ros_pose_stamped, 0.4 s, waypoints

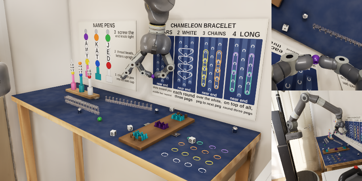R 644 -207 138, 15 18 -97, -44 89 9, 8, tips 0 -18 158, 30 108 170, 0 13 160, -30 100 173. Base. Camera -156 -706 336, 78 57 -26, 59 -81 0
pose: {position: {x: 0.6440, y: -0.2075, z: 0.1376}, orientation: {x: -0.221, y: 0.968, z: 0.070, w: 0.093}}
gripper: {position: 0.0082}
thumb: {thumb_x: 0.0000, thumb_y: -0.0184, thumb_z: 0.1577}
index: {index_x: 0.0303, index_y: 0.1085, index_z: 0.1695}
middle: {middle_x: 0.0000, middle_y: 0.0131, middle_z: 0.1598}
ring: {ring_x: -0.0303, ring_y: 0.0997, ring_z: 0.1734}
base: {forward: 0.0000, left: 0.0000, turn_left: 0.000}

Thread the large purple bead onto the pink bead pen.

pose: {position: {x: 0.6444, y: -0.0942, z: 0.1791}, orientation: {x: -0.279, y: 0.953, z: 0.080, w: 0.087}}
gripper: {position: 0.0000}
thumb: {thumb_x: 0.0000, thumb_y: -0.0159, thumb_z: 0.1567}
index: {index_x: 0.0303, index_y: 0.1068, index_z: 0.1702}
middle: {middle_x: 0.0000, middle_y: 0.0087, middle_z: 0.1578}
ring: {ring_x: -0.0303, ring_y: 0.0998, ring_z: 0.1733}
base: {forward: 0.0000, left: 0.0000, turn_left: -0.001}
